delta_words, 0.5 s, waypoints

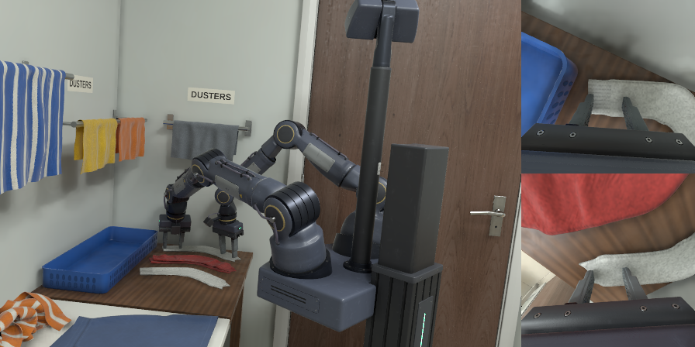R -74 529 1711, 10 98 14, -78 -1 62, 46. L -285 528 1750, -9 94 33, 97 0 26, 46. Base. Camera 552, 1 13 99, 100 -8 0

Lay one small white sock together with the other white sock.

R left 3 down 4 away 3 L right 3 down 4 away 3 B500500500
